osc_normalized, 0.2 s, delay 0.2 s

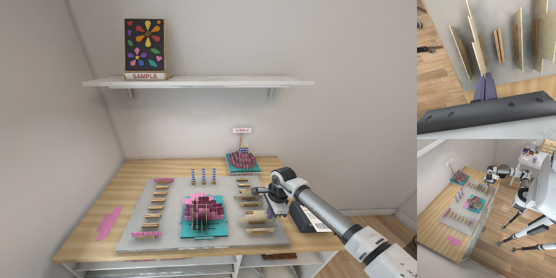R 616 -283 72, 1 0 -100, 100 0 1, 0. Base. Camera 261 -3 656, 87 -3 -49, -4 -100 0

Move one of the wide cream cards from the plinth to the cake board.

[-0.002, 0.001, -0.006, 0.000, 0.000, 0.000, 1.00, 0.000, 0.000, 0.000]
